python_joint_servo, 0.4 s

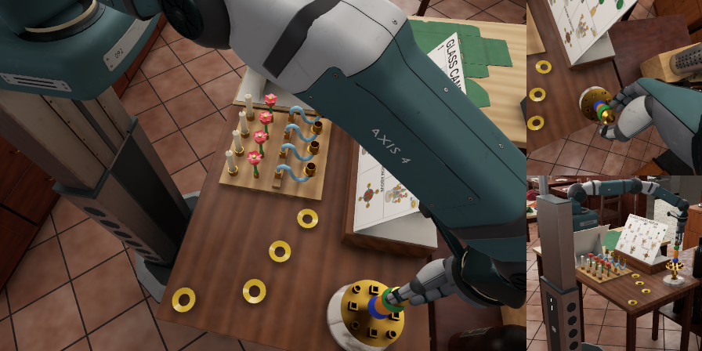R joints 22 80 39 61 -51, 645 -253 292, -53 -29 -80, 70 38 -60, 41, tips 15 19 124, 21 75 125, 4 75 125. Torso joints 936. Base. Camera 476 -380 799, -15 50 -86, 98 21 -5
arm.servo_j([0.382, 1.392, 0.676, 1.072, -0.885])
arm.gripper.move(0.041)
arm.move_thumb(0.015, 0.019, 0.124)
arm.move_index(0.021, 0.075, 0.125)
arm.move_middle(0.004, 0.075, 0.125)
torso.move(0.936)
base.move(0.000, 0.000, 0.000)

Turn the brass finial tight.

arm.servo_j([0.374, 1.369, 0.722, 1.048, -1.044])
arm.gripper.move(0.032)
arm.move_thumb(0.015, 0.023, 0.124)
arm.move_index(0.021, 0.070, 0.125)
arm.move_middle(0.004, 0.070, 0.125)
